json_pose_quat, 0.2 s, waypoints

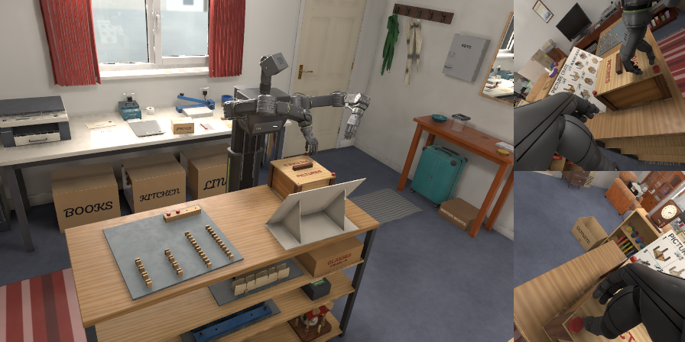R 375 130 201, -13 -3 -99, 96 25 -14, 26, tips 13 21 105, 18 59 105, 4 59 105, -10 59 102, -23 60 92. L 434 339 298, 0 0 -100, -52 85 0, 81, tips 13 10 103, 18 -89 104, 3 -90 105, -11 -90 102, -24 -88 86. Base. Camera 1796 -1124 1079, -73 48 -48, 50 86 9
{"right": {"position": [0.375, 0.130, 0.201], "rotation": [0.044, -0.609, -0.790, 0.054], "gripper": 0.026, "thumb": [0.013, 0.021, 0.105], "index": [0.018, 0.059, 0.105], "middle": [0.004, 0.059, 0.105], "ring": [-0.010, 0.059, 0.102], "little": [-0.023, 0.060, 0.092]}, "left": {"position": [0.434, 0.339, 0.298], "rotation": [0.001, -0.270, 0.963, -0.001], "gripper": 0.081, "thumb": [0.013, 0.010, 0.103], "index": [0.018, -0.089, 0.104], "middle": [0.003, -0.090, 0.105], "ring": [-0.011, -0.090, 0.102], "little": [-0.024, -0.088, 0.086]}, "base": [0.000, 0.000, 0.000]}

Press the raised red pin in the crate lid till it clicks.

{"right": {"position": [0.376, 0.131, 0.189], "thumb": [0.013, 0.021, 0.104], "index": [0.018, 0.059, 0.106], "ring": [-0.010, 0.058, 0.102]}}
